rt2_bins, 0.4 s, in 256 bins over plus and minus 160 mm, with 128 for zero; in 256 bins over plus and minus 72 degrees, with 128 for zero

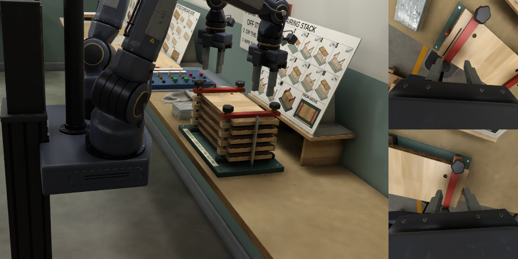R 488 -125 241, 0 0 -100, 34 -94 0, 47. L 426 123 242, 0 0 -100, 49 -87 0, 47. Base. Camera -149 -1287 606, 33 87 -36, 94 -32 8

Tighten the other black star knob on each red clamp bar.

0 146 128 129 128 128 203 147 108 128 129 128 128 203 147 128 128 128
